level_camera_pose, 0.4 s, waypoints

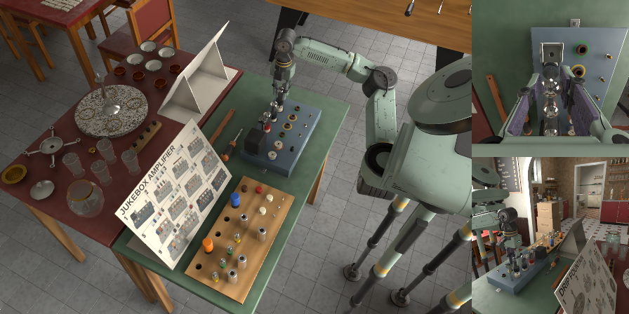R 163 1057 1138, 0 100 0, 89 0 -46, 31. Base. Camera 1189, -1 79 61, 100 2 0
R541764535500600500589500454031 B500500500

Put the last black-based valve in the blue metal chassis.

R541767534500600500589500454019 B499500500
